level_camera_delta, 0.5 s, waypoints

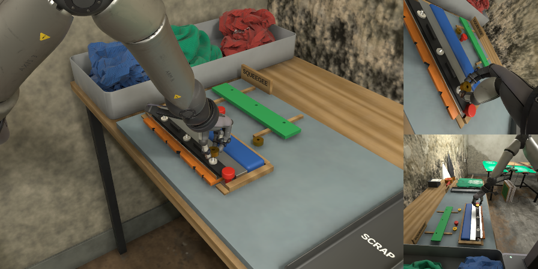R 10 511 684, 0 100 0, 59 0 81, 20, tips 14 23 104, 20 55 105, 6 55 105, -9 36 46. Base. Camera 582, -2 57 82, 100 3 0

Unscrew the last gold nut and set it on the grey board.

R592497540501559500485t501509498i499496499m500495498r500500500 B500500500
